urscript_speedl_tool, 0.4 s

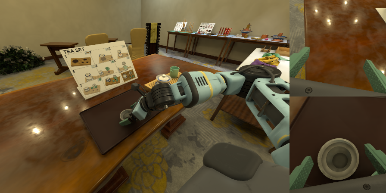R -78 364 333, -67 71 23, 33 0 94, 100. L -510 229 54, -32 60 74, 93 4 38, 105. Base. Head -33 38. Camera 1167, 0 61 79, 100 0 0

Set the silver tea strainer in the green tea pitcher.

speedl(in_tool([-0.003, 0.000, 0.018, 0.00, 0.00, 0.00]), a=5) # right
rq_move(23) # right
speedl(in_tool([0.000, 0.000, 0.000, 0.00, 0.00, 0.00]), a=5) # left
rq_move(12) # left
set_base([0.000, 0.000, 0.000])
set_head([0.00, 0.00])
